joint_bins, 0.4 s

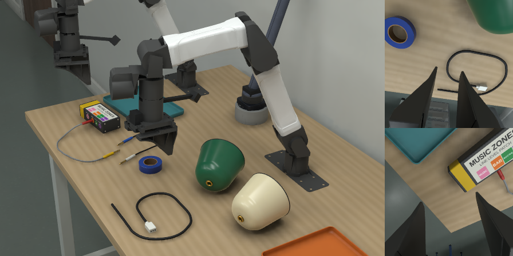R joints 0 25 75 79 87 19, 408 -277 116, 2 5 -100, 32 94 5, 75. L joints 15 23 77 77 93 17, 393 206 117, 7 4 -100, -4 100 4, 34. Camera 993 1406 926, -43 -76 -49, -87 49 0

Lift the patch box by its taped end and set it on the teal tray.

128 128 139 122 126 202 255 181 134 115 118 148 192 115
